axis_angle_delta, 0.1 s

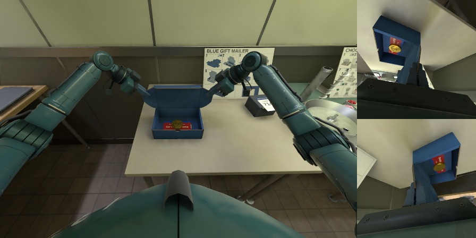R 601 -138 176, 26 56 -78, -95 29 -10, 2. L 602 144 174, 23 -57 -79, 96 25 10, 2. Base. Head 0 46. Camera 110 0 515, 70 0 -72, 0 -100 0

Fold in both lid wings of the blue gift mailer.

right position: -1.3 0.3 -0.4; rotation: 0.15 -0.31 -0.94 11.5; gripper: 0.0
left position: -1.4 -0.2 -0.2; rotation: -0.12 -0.27 0.96 11.1; gripper: 0.0
base: 0.0 0.0 0.0
